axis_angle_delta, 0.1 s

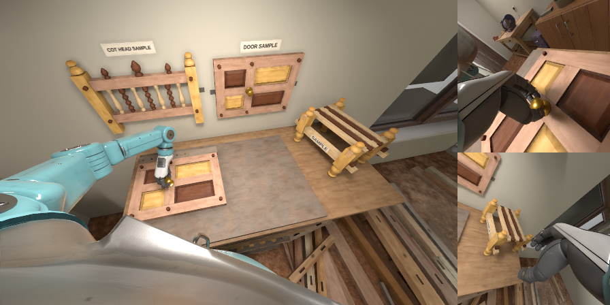R 470 -426 417, 21 -2 -98, 97 -10 21, 58, tips 15 11 125, 21 84 126, 5 84 126. L 339 411 77, 2 -1 -100, 97 24 1, 23, tips 15 -28 124, 24 -66 125, 6 -66 126. Base. Head 19 50. Camera 93 25 704, 61 21 -77, 33 -95 0

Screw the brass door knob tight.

right position: 0.0 0.0 0.0; gripper: 5.8; thumb: 0.0 0.0 0.0; index: 0.0 0.1 0.0; middle: 0.0 0.0 0.0
left position: 0.0 -0.1 0.0; rotation: 0.03 0.03 -1.00 13.5; gripper: 0.8; thumb: -0.1 -0.9 -0.2; index: -0.1 0.4 -0.1; middle: 0.0 0.5 -0.2
base: 0.0 0.0 0.0
head: -0.1 0.0
